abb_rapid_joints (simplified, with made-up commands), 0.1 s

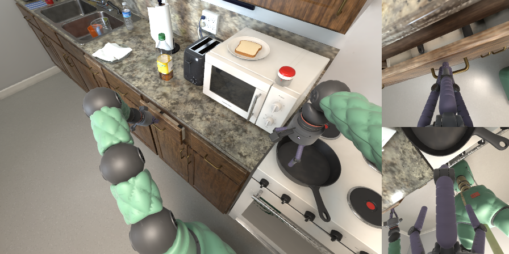R joints -31 22 19 79 -18 71 39, 494 36 1146, 0 0 -100, 0 -100 0, 102. L joints 65 36 12 84 66 31 -120, 420 677 836, 64 0 -77, 9 -99 7, 2. Torso joints 246. Camera 29 54 1709, 45 41 -80, 67 -74 0
T_ROB_R: MoveAbsJ [-31.4,22.3,18.9,79.2,-18.0,71.3,39.0], v10, fine, tool0;
T_ROB_R: g_MoveTo 101.9;
T_ROB_L: MoveAbsJ [65.4,36.3,11.5,83.8,66.4,30.9,-120.3], v10, fine, tool0;
T_ROB_L: g_MoveTo 1.9;
Set_torso [246.1];

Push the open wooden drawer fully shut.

T_ROB_L: MoveAbsJ [63.5,37.7,10.9,82.0,65.6,30.1,-117.9], v150, fine, tool0;
T_ROB_L: g_MoveTo 0.0;
